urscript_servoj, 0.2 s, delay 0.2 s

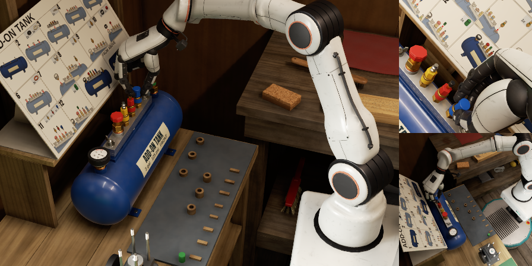R joints 33 24 85 24 57 -83, 690 -255 275, 5 3 -100, 97 25 6, 10, tips 22 49 176, 35 81 178, 9 80 177, -14 61 79, -31 59 72. Torso joints 490. Base. Camera 187 1088 1263, 18 -76 -63, -97 -24 1
servoj([0.5695, 0.4226, 1.4799, 0.4266, 0.9977, -1.4526])
rq_move(236)
set_thumb([0.022, 0.049, 0.176])
set_index([0.035, 0.081, 0.178])
set_middle([0.009, 0.080, 0.177])
set_ring([-0.014, 0.061, 0.079])
set_little([-0.031, 0.059, 0.072])
set_torso([0.490])
set_base([0.000, 0.000, 0.0000])

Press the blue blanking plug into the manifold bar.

servoj([0.5555, 0.3578, 1.4733, 0.3594, 1.0412, -1.3641])
rq_move(201)
set_thumb([0.022, 0.039, 0.176])
set_index([0.035, 0.093, 0.178])
set_middle([0.009, 0.093, 0.177])
set_ring([-0.014, 0.060, 0.081])
set_little([-0.031, 0.058, 0.074])
set_base([0.000, 0.000, -0.0005])
